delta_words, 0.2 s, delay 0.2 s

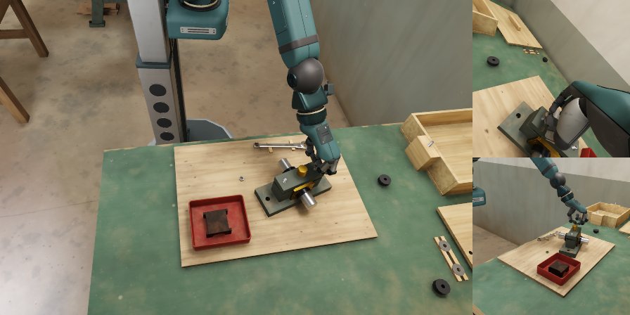R 242 611 407, 0 100 0, 48 0 -88, 2, tips 18 34 106, 18 58 108, 7 45 63. Base. Camera 725, 5 82 57, 100 -7 0

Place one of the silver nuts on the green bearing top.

R down 7 tipaway 0 close 2t500507497i501492496m500500500 B500500500
